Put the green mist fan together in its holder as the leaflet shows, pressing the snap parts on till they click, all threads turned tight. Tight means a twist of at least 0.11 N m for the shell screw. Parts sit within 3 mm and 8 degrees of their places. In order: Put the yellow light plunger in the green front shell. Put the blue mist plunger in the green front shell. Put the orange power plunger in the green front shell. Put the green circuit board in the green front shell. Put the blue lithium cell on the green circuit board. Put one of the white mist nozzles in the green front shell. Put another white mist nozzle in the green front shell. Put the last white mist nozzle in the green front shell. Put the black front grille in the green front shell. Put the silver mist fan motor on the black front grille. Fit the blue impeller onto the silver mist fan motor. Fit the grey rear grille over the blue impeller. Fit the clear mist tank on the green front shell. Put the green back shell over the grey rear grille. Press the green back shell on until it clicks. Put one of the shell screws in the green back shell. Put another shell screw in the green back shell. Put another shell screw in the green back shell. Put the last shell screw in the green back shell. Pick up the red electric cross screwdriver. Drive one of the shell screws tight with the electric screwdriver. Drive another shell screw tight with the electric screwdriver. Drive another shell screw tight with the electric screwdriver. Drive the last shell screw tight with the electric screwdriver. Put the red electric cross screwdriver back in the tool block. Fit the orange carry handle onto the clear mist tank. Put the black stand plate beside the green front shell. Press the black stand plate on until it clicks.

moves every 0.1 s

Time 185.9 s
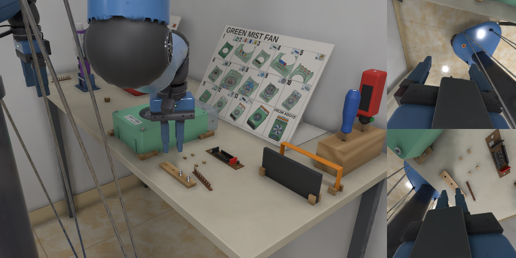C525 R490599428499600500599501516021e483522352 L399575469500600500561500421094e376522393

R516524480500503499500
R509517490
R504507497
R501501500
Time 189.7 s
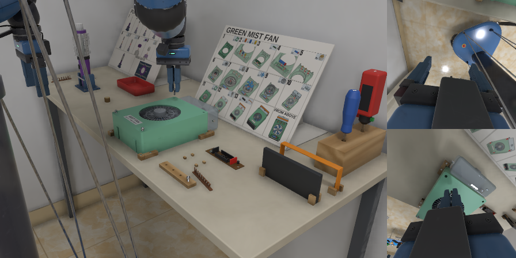C525 R486587507500600500599500489008e486516428 L399575469500600500561500421094e376522393

R498508522500502500500
R499505510
hold
R500499499501500500500
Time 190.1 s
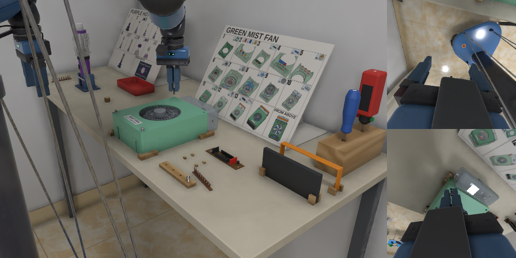C525 R486589513500600500599500487008e486511435 L399575469500600500561500421094e376522393

hold
hold
hold
hold
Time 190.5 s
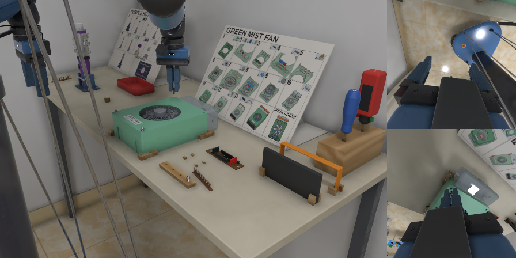C525 R486589513500600500599500487008e486512435 L399575469500600500561500421094e376522393

R500501500
R500501501
hold
R500499500
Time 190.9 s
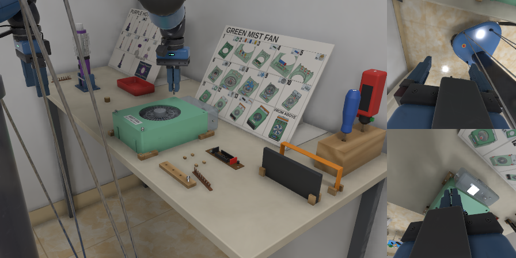C525 R486589513500600500599500487008e486511435 L399575469500600500561500421094e376522393

hold
hold
R499502499
R499504498
R499505499
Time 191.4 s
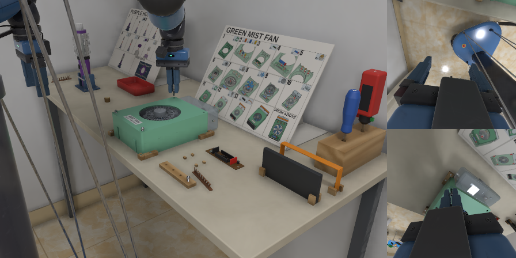C525 R486591512500600500599500487008e486511435 L399575469500600500561500421094e376522393

R500505500501500499500
R500506500
R500507499500500500500
R500508500
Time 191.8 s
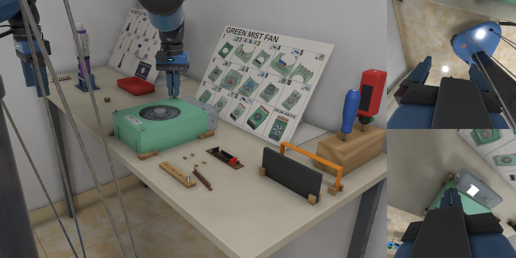C525 R486593513501600501599499487008e485511435 L399575469500600500561500421094e376522393

R500508500
hold
R500501500
hold
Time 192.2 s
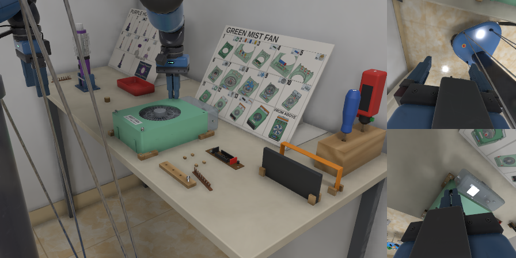C525 R486595513501600501599499487008e485510436 L399575469500600500561500421094e376522393

hold
R500500499500500500510
hold
hold
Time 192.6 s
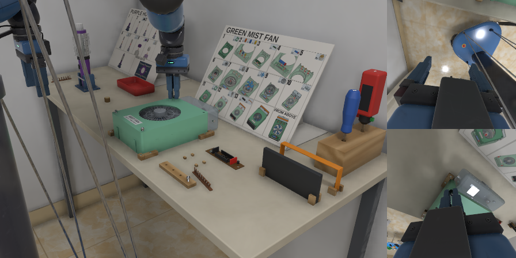C525 R486595512501600501599499487016e485511436 L399575469500600500561500421094e376522393

hold
hold
hold
R500495501
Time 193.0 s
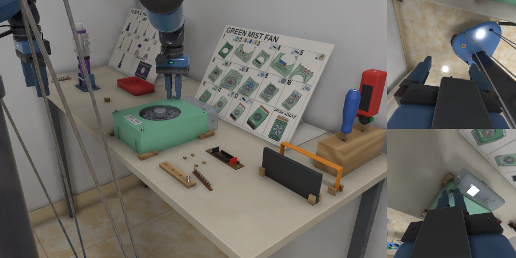C525 R486595512501600501599499487018e485511436 L399575469500600500561500421094e376522393

R500488501
R500483497
R501483490500501500500
R502487480500503500500
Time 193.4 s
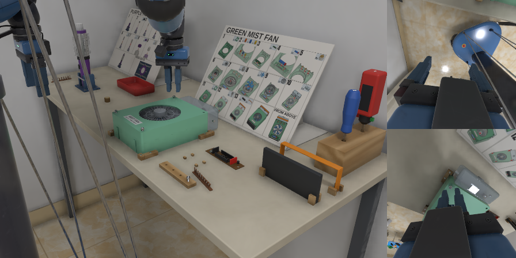C525 R486588510501600501599499486018e485514432 L399575469500600500561500421094e376522393

R503491468499506500500
R503494458499508500503
R504498451500508500500
R505501447500509500500
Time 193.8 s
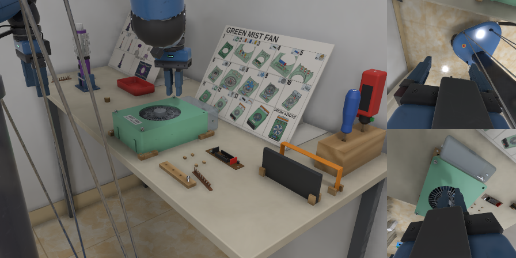C525 R487586491501600501597499475020e486522413 L399575469500600500561500421094e376522393

R505503446499509500500
R506504446499509501500
R506505446499509501500
R507507447499509500500
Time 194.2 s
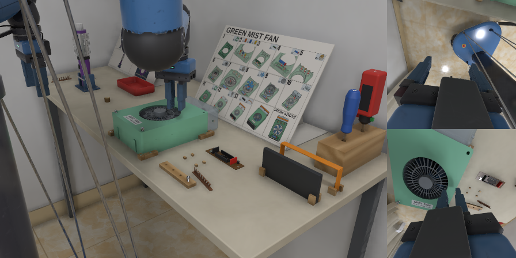C525 R490588467500600500592500462021e486527390 L399575469500600500561500421094e376522393

R509509449500509500500
R509512450500509500500
R509514450499509500500
R508514450499509500500
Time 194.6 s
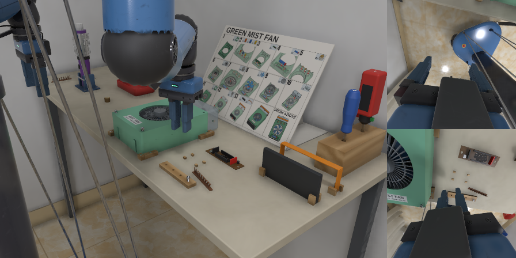C525 R494593444500600500586500449021e483526368 L399575469500600500561500421094e376522393

R507515450500509500500
R507516451500508500500
R507518454500506500500
R505518463500504499500
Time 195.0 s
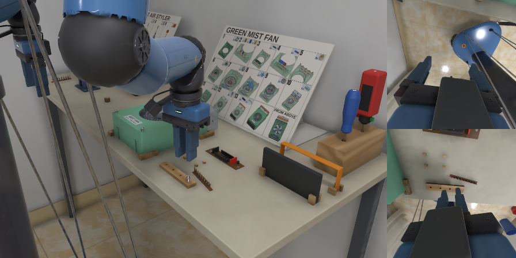C525 R497601423499600500580501440021e476521351 L399575469500600500561500421094e376522393

R503516475
R502512486
hold
hold
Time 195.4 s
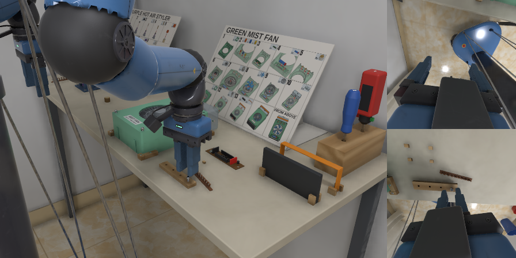C525 R498605418500600500579500439021e473519347 L399575469500600500561500421094e376522393

R500500500
hold
R501505500
R501513501
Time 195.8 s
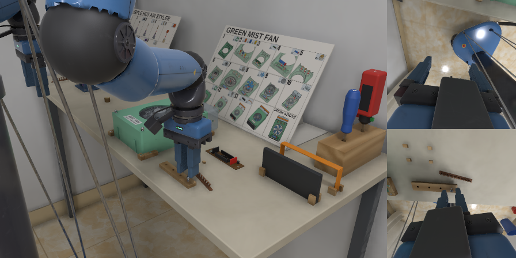C525 R498607418500600500579500439021e473519348 L399575469500600500561500421094e376522393

R501514501
R501508500
R501503500
R500501500
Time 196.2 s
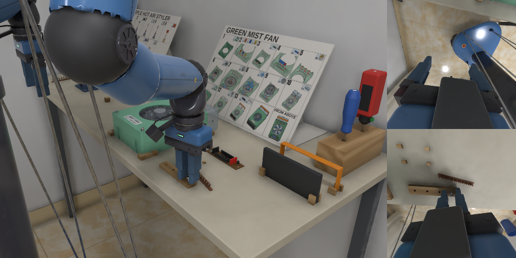C525 R498610418500600500579500439021e473520349 L399575469500600500561500421094e376522393

hold
hold
R500499500500500501479
hold
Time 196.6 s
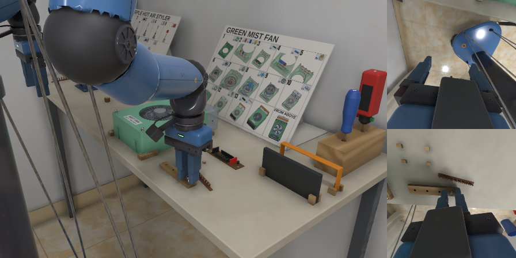C525 R498610418499600500579501439021e473520350 L399575469500600500561500421094e376522393

hold
hold
R500500500
hold
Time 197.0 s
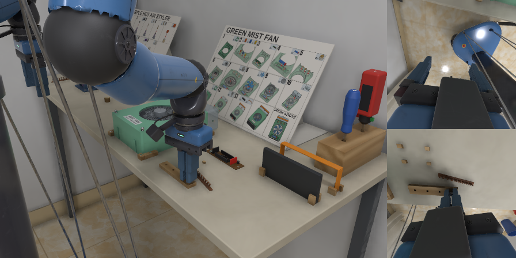C525 R498610418499600500579501439008e473520350 L399575469500600500561500421094e376522393

R500494500
R500483500
R501479504
R502482512
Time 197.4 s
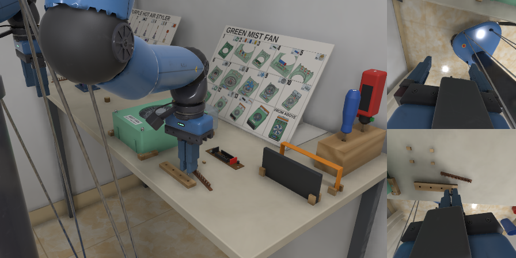C525 R498603420499600500579501439008e472519348 L399575469500600500561500421094e376522393

R504484524499497500500
R506484538500491500500
R507485547500486500500
R508485550500483500500
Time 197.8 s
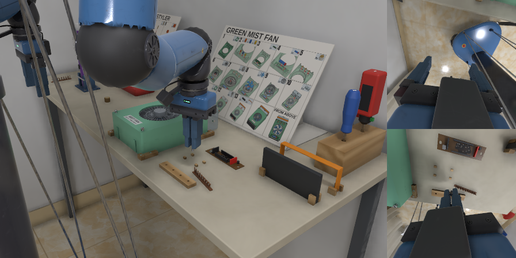C525 R501596437500600500588500453008e478524359 L399575469500600500561500421094e376522393

R509485551500482500500
R508487552500482500500
R508488552500483500500
R509490552500483500500
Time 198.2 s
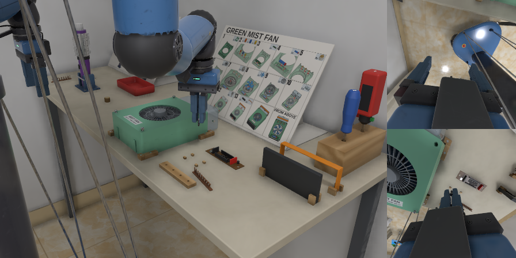C525 R505591460500600499598500478008e485527381 L399575469500600500561500421094e376522393

R509492551500487500500
R508494550501494500500
R506497541
R504501529
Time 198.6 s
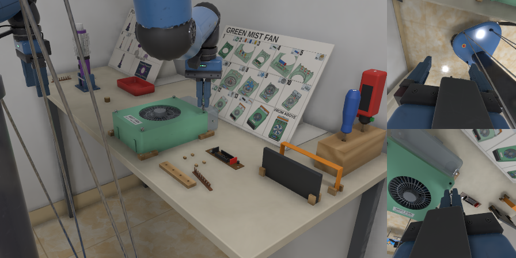C525 R508589480500600500599500487008e490525401 L399575469500600500561500421094e376522393

R503502516
R501501505500500500500
hold
hold
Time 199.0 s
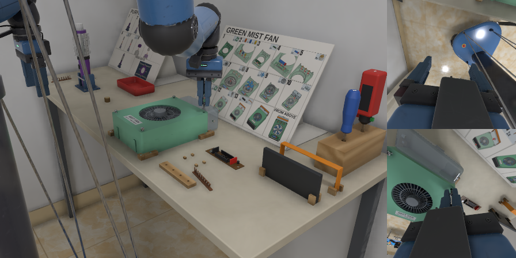C525 R509590483500600500599500487008e491524406 L399575469500600500561500421094e376522393

hold
hold
R500502500
R500504500
R500504500501500499500
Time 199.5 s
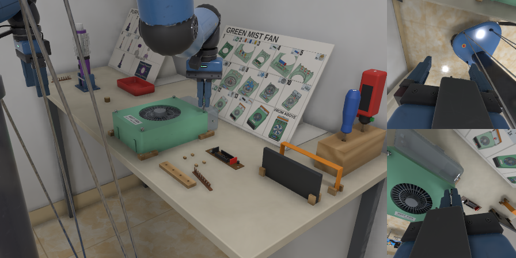C525 R509591483500600500599500487008e491524406 L399575469500600500561500421094e376522393

R500504500
R499506499500500500500
R500507500
R500508500
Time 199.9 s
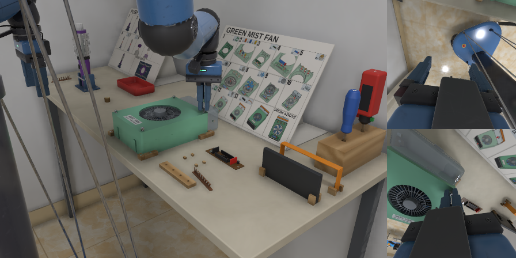C525 R508593483500600500599500487008e491524405 L399575469500600500561500421094e376522393

R500508500
R500505500
hold
hold
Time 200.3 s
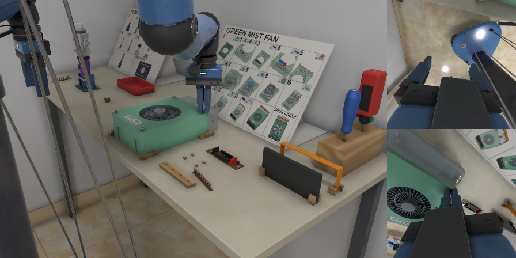C525 R508595483500600500599500487008e491524406 L399575469500600500561500421094e376522393

hold
R500502500500500500510
hold
hold
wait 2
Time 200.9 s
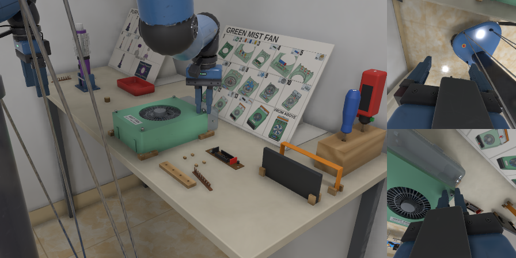C525 R508595483500600500599500487018e491524406 L399575469500600500561500421094e376522393

hold
R500496500
R500488500
R504482499501501500500
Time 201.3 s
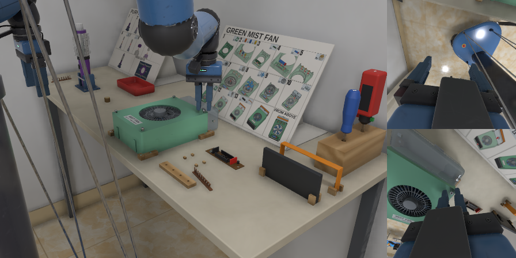C525 R509592483500600500599500487018e490524405 L399575469500600500561500421094e376522393

R509480496501503500500
R519477491502506500500
R529473487503510499500
R537472485504513499540
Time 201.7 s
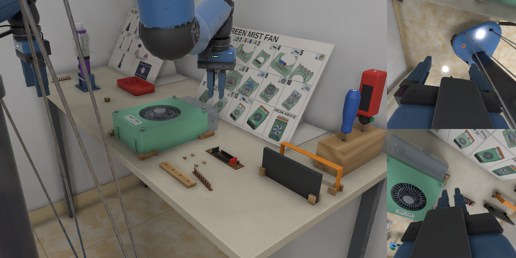C525 R519581479501600505597500475018e491525401 L399575469500600500561500421094e376522393

R541472484504514499540
R543476483504514498540
R545481485504514498540
R548485486503515498537
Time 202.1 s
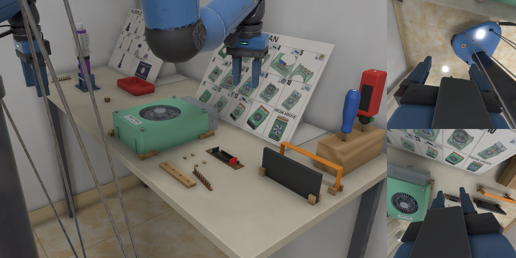C525 R538571471504599511589501455046e494526398 L399575469500600500561500421094e376522393

R549486486503515497500
R549486485504514497500
R549484484504514497500
R548483483503514496500
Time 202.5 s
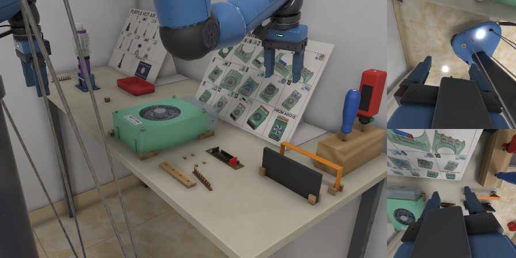C525 R560564465511598515577501436062e499525399 L399575469500600500561500421094e376522393

R547483483503514496500
R547483484503514496500
R547483483502513497500
R548483483501509497500
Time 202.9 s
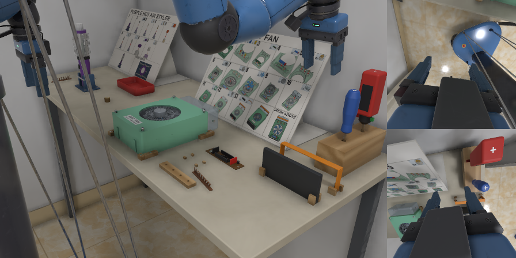C525 R581557457519597516563500422062e508523401 L399575469500600500561500421094e376522393

R547484483501504498500
R545487484
R541490486
R532495490
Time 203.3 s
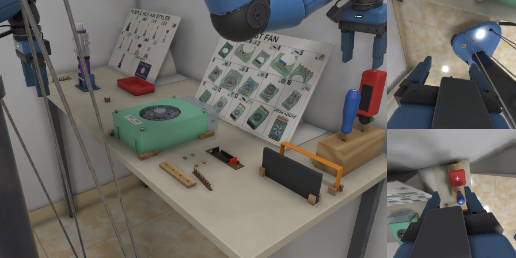C525 R600552451520597516561501421062e520518404 L399575469500600500561500421094e376522393

R522501494
R512503497
R505501499
hold
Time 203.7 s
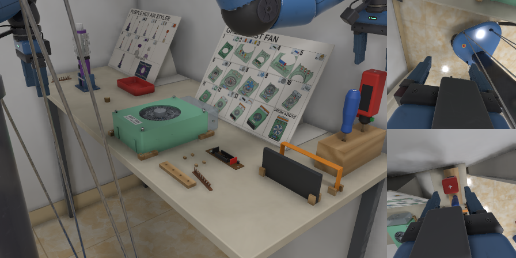C525 R605553449520597516561500421062e525516404 L399575469500600500561500421094e376522393

hold
R501512502
R503524504
R505532506500499500500
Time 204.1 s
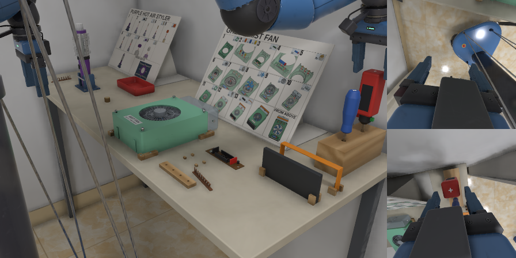C525 R606560451520597516561500421062e525516404 L399575469500600500561500421094e376522393

R507535506
R507533506
R506527505
R504516503
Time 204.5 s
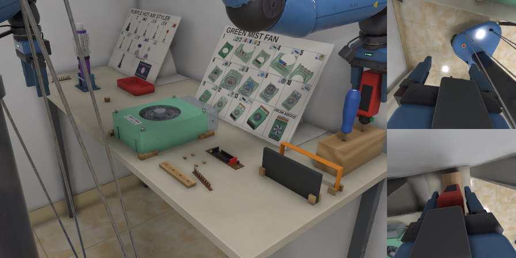C525 R609573453520597516562500422062e527514406 L399575469500600500561500421094e376522393

R502506501
R500502500
hold
hold
R500499500500500500466
